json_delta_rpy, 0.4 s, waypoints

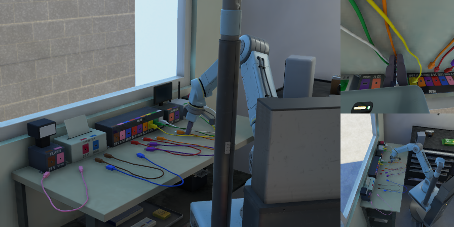R 631 123 21, 13 22 -97, -86 51 0, 3. Base. Camera -1134 526 651, 94 -17 -29, -18 -98 1

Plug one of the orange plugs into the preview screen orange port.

{"arm": {"position": {"x": -1.7, "y": 1.0, "z": 0.0}, "grip": 0.18}}
